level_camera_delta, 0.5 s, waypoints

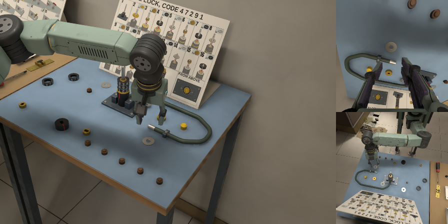R 1 605 754, 6 96 27, -97 0 23, 48. Base. Camera 679, 5 61 79, 100 -8 0

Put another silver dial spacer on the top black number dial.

R508528488501514500500 B500500500
